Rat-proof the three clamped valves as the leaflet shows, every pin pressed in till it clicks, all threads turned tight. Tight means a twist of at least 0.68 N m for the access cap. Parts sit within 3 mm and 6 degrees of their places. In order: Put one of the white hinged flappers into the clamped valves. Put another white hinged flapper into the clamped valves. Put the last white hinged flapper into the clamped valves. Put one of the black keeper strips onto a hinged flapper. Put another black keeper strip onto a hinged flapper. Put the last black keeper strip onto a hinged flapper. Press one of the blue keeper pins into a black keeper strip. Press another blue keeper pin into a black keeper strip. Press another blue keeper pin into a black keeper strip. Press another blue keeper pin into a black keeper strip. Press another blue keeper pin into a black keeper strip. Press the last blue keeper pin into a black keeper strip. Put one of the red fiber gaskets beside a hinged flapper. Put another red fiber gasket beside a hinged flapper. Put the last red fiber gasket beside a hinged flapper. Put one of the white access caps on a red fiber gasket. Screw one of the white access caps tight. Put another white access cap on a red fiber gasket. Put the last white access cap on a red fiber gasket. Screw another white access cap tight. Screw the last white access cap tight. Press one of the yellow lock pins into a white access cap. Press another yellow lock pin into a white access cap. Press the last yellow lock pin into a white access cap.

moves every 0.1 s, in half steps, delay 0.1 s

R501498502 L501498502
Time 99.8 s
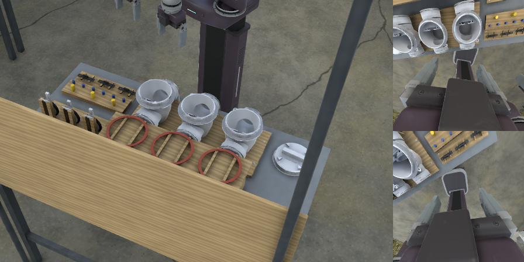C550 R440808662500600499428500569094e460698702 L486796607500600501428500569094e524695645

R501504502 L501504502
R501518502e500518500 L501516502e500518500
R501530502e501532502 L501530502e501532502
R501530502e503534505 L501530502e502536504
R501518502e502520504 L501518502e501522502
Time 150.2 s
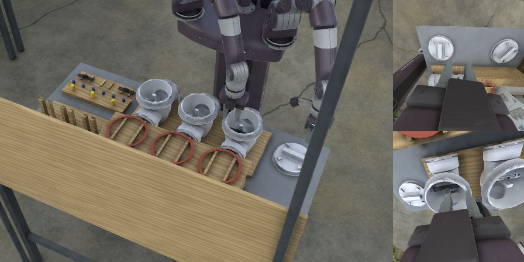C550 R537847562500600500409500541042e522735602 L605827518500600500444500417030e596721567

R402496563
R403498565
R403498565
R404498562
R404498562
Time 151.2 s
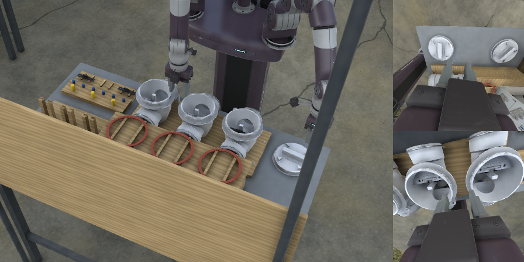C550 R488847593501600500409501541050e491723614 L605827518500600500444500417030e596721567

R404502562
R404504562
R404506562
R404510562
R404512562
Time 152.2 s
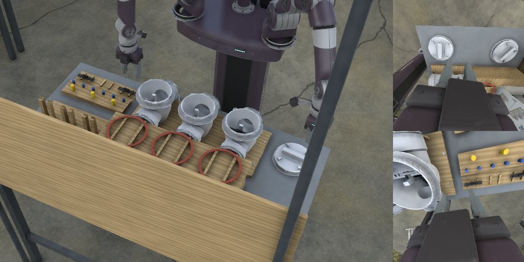C550 R439853624501600499409501541050e453729633 L605827518500600500444500417030e597721567

R406528561
R405528559
R407530558
R407530558
R408532560
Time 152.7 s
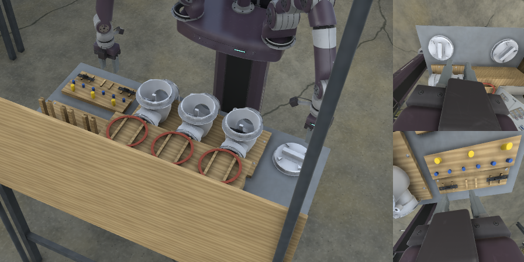C550 R414861639501600500409501541050e438739645 L605827518500600500444500417030e597721567

R408536560
R409538559
R415540554
R424540549
R441542537
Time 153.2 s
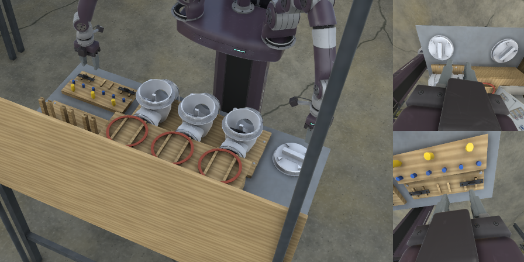C550 R394870651501600500409501541050e429751654 L605827518500600500444500417030e596721567

R458542528
R476536515
R490528508
R499516503
hold
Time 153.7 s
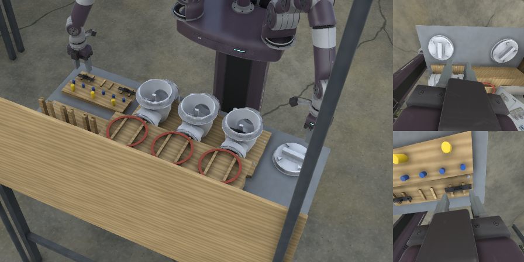C550 R386879656500600500409500541050e424764658 L605827518500600500444500417030e596721567

hold
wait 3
R502498499
hold
hold
hold
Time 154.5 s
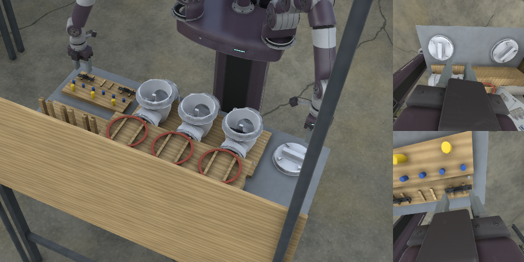C550 R386879656500600501409500541050e424764657 L605827518500600500444500417030e596721567

R504516503498500501488
R505532504498502501500
R505538504
R504532503
R503528501
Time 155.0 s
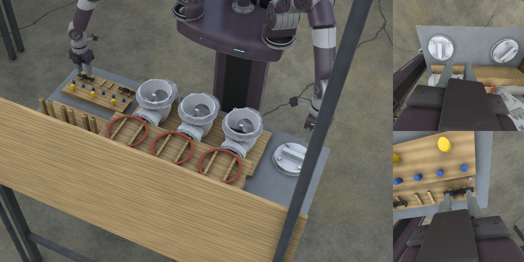C550 R387887657500600500409500541038e424770658 L605827518500600500444500417030e596721567

R501522502
R501512502
hold
R503498501
R503498501500500500462
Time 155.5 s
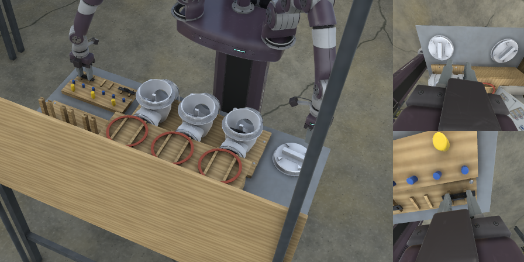C550 R387890657500600500409500542038e423773658 L605827518500600500444500417030e596721567

hold
hold
hold
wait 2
R503478501
R504456500
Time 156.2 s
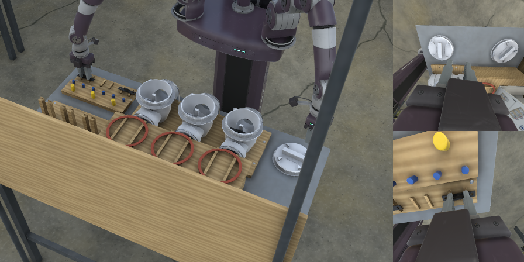C550 R387889657500600500409500541025e423772658 L605827518500600500444500417030e596721567

R509428495
R518410490
R529400482
R543398474
R558404464
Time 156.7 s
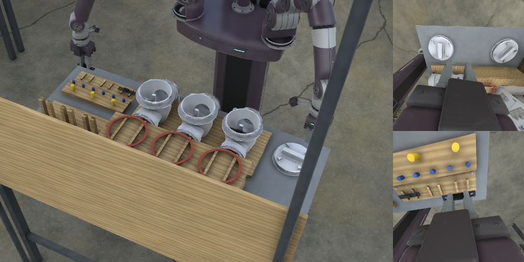C550 R392867653499600500409499542025e429750656 L605827518500600500444500417030e596721567

R568412458
R577424453
R581432448
R586444445
R592454443
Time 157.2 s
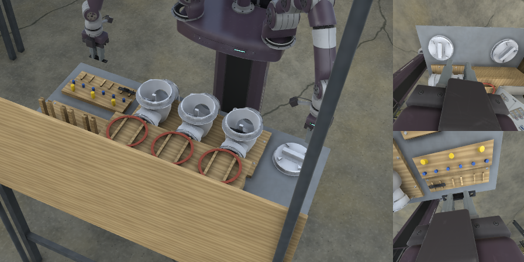C550 R412848640499600500409499542025e444729647 L605827518500600500444500417030e596721567

R594464439
R596474438
R598484437
R598492437499498498500
R598496437
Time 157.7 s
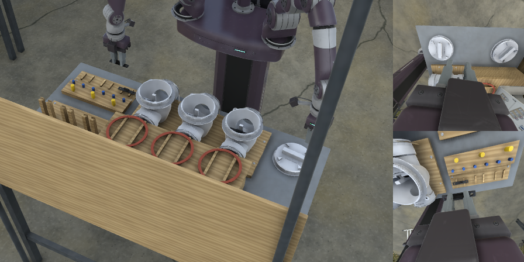C550 R433842625499600500409499542025e456721639 L605827518500600500444500417030e596721567

R598496437
R598498437
R598498437
R598498437
R598498437499500498500
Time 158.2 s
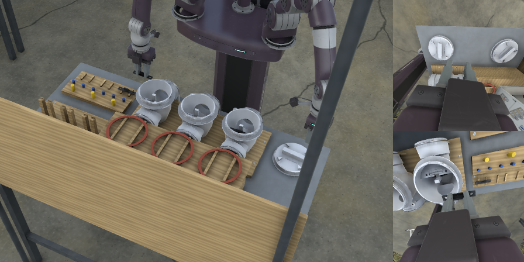C550 R461841606499600500409499541025e475718625 L605827518500600500444500417030e596721567

R598500437
R597500435
R597500435
R598500437
R598502437
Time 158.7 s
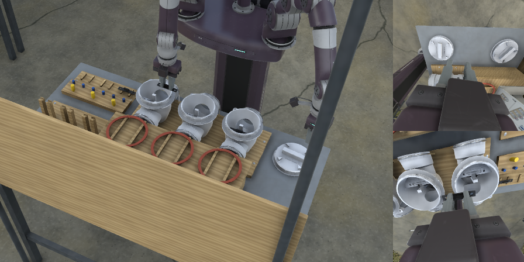C550 R486842589498600500409498541025e492720615 L605827518500600500444500417030e596721567

R597504435
R588514440
R577524449
R556540465
R532550480
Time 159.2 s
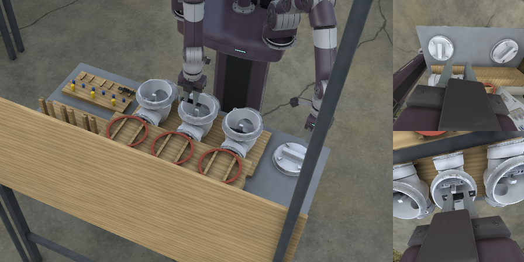C550 R507847575499600500409499541025e505727606 L605827518500600500444500417030e596721567

R512546493
R504534500
R501518502
hold
hold
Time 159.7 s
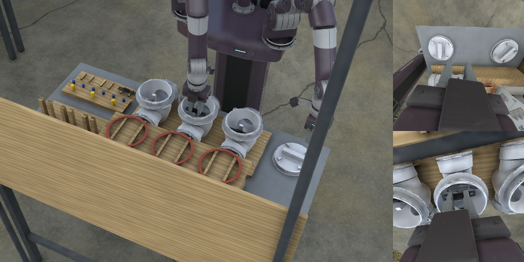C550 R509854573500600500409500541025e506733602 L605827518500600500444500417030e596721567

hold
hold
hold
R497498504
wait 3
R496512502
R496524500
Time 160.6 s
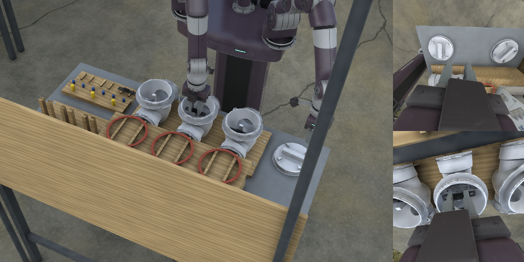C550 R509855573500600500409500541025e506734601 L605827518500600500444500417030e596721567

R496528500
R496522502
R498514501
R497506499
hold
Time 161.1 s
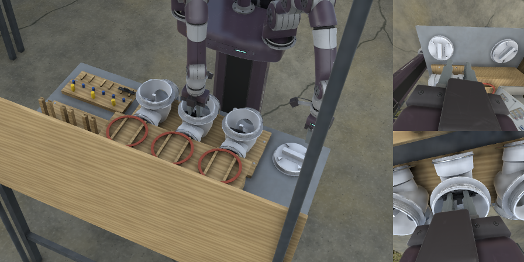C550 R508860573500600500409500541025e506738599 L605827518500600500444500417030e596721567

R498500501
hold
hold
R499500503500500500510
R499500503501500502509
hold
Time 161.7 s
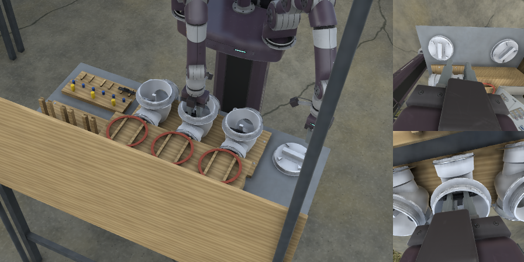C550 R508861573500600500409500541034e506739598 L605827518500600500444500417030e596721567

hold
hold
hold
R499478503
R496456505
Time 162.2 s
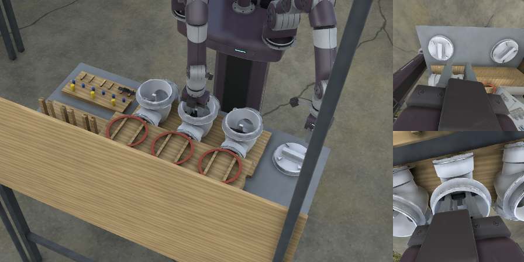C550 R508861573499600500409499541034e506739598 L605827518500600500444500417030e596721567

R482438517499500498500
R463434536499500498540
R441452555500500500540
R426476568500500500540
R417492578502500499520
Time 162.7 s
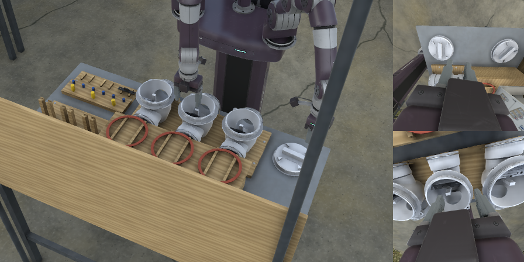C550 R497847583500600499409501541085e498725609 L605827518500600500444500417030e596721567

R415498579
R415500579501502502500
R415500579501502502500
R417500578
R415502579
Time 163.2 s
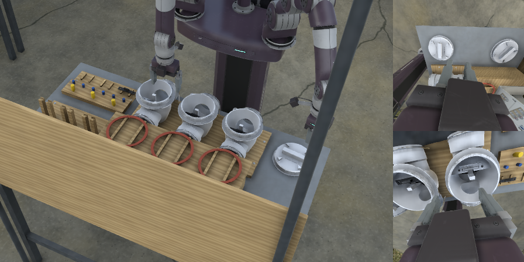C550 R477847600501600499409501541094e485722616 L605827518500600500444500417030e597721567

R415502579
R417504578501502502500
R417510578
R418520575e432520551 Le500498500
R421536571500500500500e429536549
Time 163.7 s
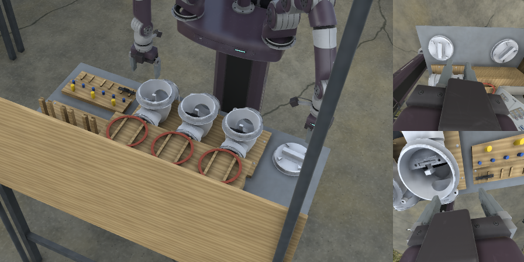C550 R456849620500600500409500542094e467722627 L605827518500600500444500417030e596721567

R427550566e432550547 Le500500500
R436568558e434566538 Le500498500
R447580552e440580533 Le499496498
R460588540499502503500e453586526 Le499496498
R473586529e468586520 Le501498497
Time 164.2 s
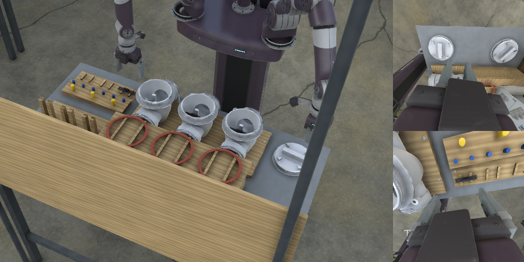C550 R438867635501600500409500542094e448741639 L605827518500600500444500417030e597720567

R485578518e483578514 Le498500496
R491564509e493566508 Le499500498
R497548504e499550503 Le502500499
R501532502e501534502
R501518502e501518502 Le499502503
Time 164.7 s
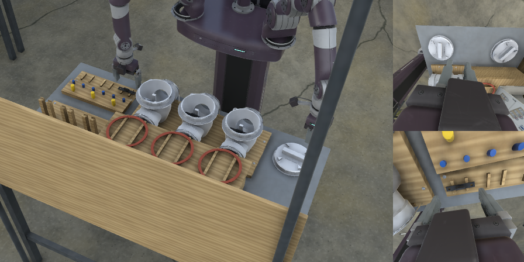C550 R436883638500600500410500543094e445757641 L605827518500600500444500417030e597720567

hold
hold
hold
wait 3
R500498500499500498500
hold
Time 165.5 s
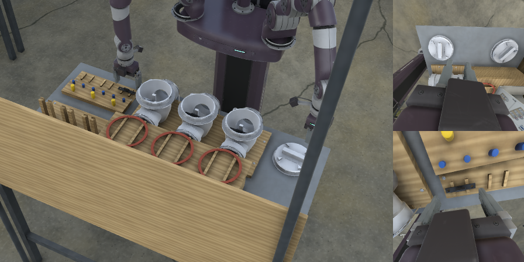C550 R436884638500600500410500543094e445758641 L605827518500600500444500417030e597720567

hold
hold
R495508498498500501460
R489516497498500501460
R489522497500500500460
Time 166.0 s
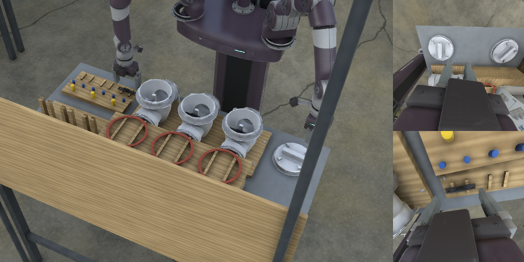C550 R435884637500600500410500543082e445758641 L605827518500600500444500417030e597721567

R495522498500500500484
R497520499
R501516502
R501510502
hold
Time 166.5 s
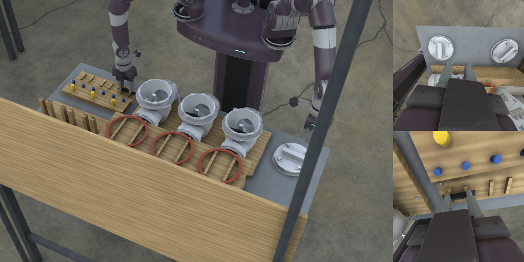C550 R434890636500600500410500543038e444764640 L605827518500600500444500417030e597720567

hold
R501498502500500500462
hold
hold
hold
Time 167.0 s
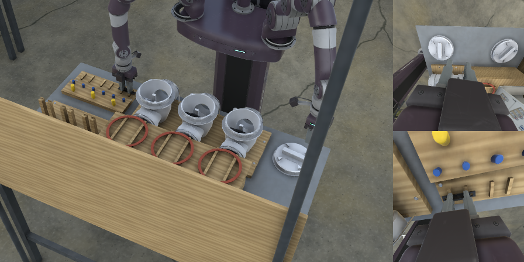C550 R434890636500600500410500543025e443764640 L605827518500600500444500417030e597721567

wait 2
R500480500
R500456500
R502428499
R506410494499498498500
R513396486
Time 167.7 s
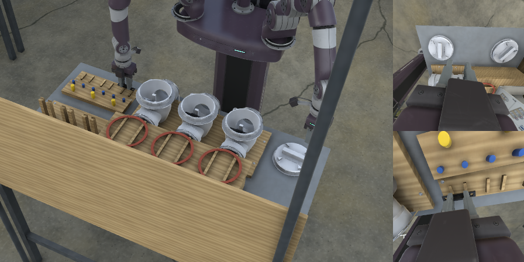C550 R434880636499600500410499543025e447752641 L605827518500600500444500417030e597720567

R520392478
R526394468
R532400459
R542410447
R549424436
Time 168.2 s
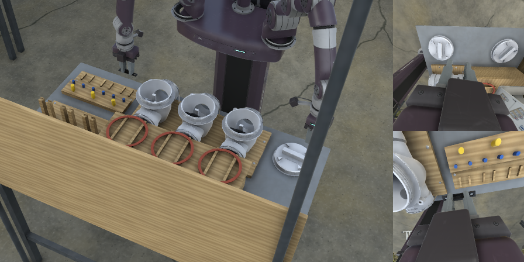C550 R439855629499600500409499542025e459732640 L605827518500600500444500417030e597721567

R559444424501498497500
R566464416
R567482410499498498500
R567494410
R564508417
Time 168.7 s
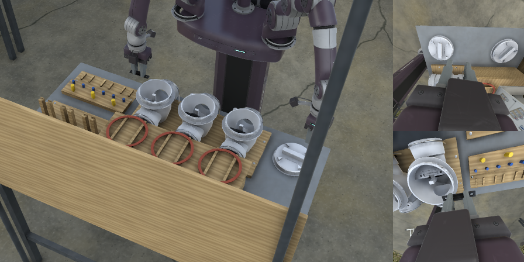C550 R456842606499600501409499541025e477723629 L605827518500600500444500417030e596721567

R556522428
R539538451
R520550475
R507546492
R502536499
